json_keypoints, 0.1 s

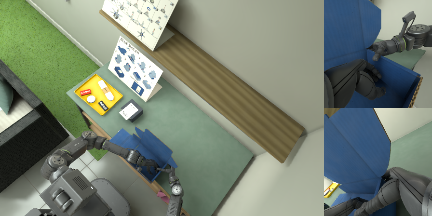R 518 -154 61, -14 95 -29, 98 9 -19, 81, tips 28 -15 101, 18 89 104, 3 90 105, -11 90 102, -24 88 86. L 444 -149 26, -24 -62 -75, -92 39 -3, 22, tips 12 -22 104, 18 -57 105, 3 -57 105, -10 -57 103, -24 -60 92. Base. Camera 186 -206 1505, 39 20 -90, 67 -73 12
{"right": {"points": [535.0, -267.1, 95.8, 468.6, -158.1, 70.3, 566.9, -149.1, 51.1], "thumb": [27.8, -15.3, 101.0], "index": [17.8, 88.7, 104.4], "middle": [3.1, 89.5, 105.3], "ring": [-10.5, 90.0, 102.4], "little": [-23.6, 87.7, 85.8]}, "left": {"points": [473.0, -74.6, 116.5, 425.0, -140.5, 25.9, 463.9, -156.8, 27.0], "thumb": [12.3, -21.9, 104.0], "index": [17.7, -56.6, 105.4], "middle": [3.4, -56.9, 105.2], "ring": [-10.1, -57.0, 102.5], "little": [-23.6, -59.8, 91.7]}, "base": [0.0, 0.0, 0.000]}

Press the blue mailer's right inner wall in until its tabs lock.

{"right": {"points": [533.9, -266.4, 88.4, 470.0, -157.2, 62.1, 564.0, -148.5, 45.0], "thumb": [7.6, -7.2, 104.0], "index": [17.5, 88.3, 104.8], "middle": [3.2, 89.3, 105.4], "ring": [-10.4, 90.0, 102.4], "little": [-23.0, 87.5, 86.0]}, "left": {"points": [474.4, -75.6, 110.4, 425.0, -141.5, 20.7, 463.7, -157.8, 21.1], "thumb": [12.2, -22.0, 104.0], "index": [17.8, -56.3, 105.0], "middle": [3.3, -57.3, 106.0], "ring": [-11.4, -60.7, 103.6], "little": [-26.3, -58.6, 92.1]}}
